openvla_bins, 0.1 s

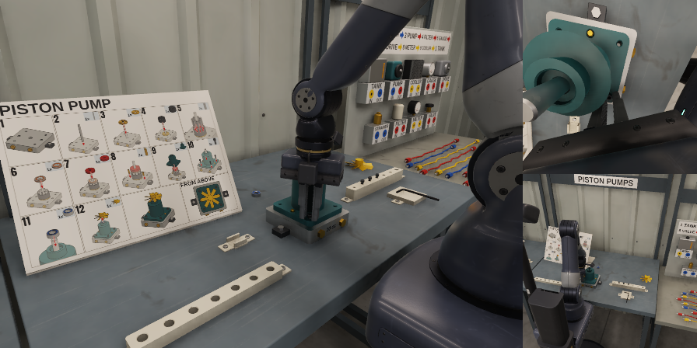R 95 77 659, -1 94 34, 93 13 -34, 13. Base. Camera 352, 1 -94 -34

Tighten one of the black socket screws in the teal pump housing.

129 128 128 128 90 114 31 128 128 128
